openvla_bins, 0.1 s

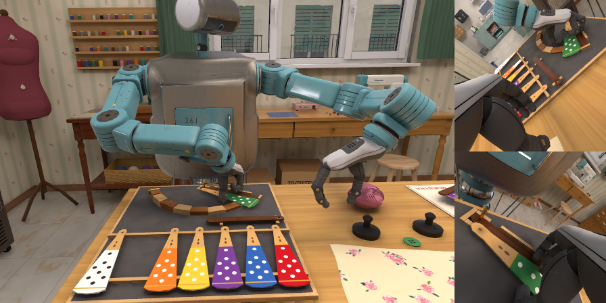R 10 135 810, 1 95 31, 54 -27 80, 28, tips 16 17 107, 16 76 107, 6 44 74. L 233 100 599, 1 95 30, 100 -2 3, 41, tips 15 -19 124, 21 -75 125, 4 -75 125. Base. Camera 385, -1 -95 -30

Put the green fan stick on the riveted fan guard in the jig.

128 128 128 128 128 128 54 128 128 128 128 128 128 128 128 128 128 128 128 128 128 128 111 128 128 128 128 128 128 128 128 128 128 128 128
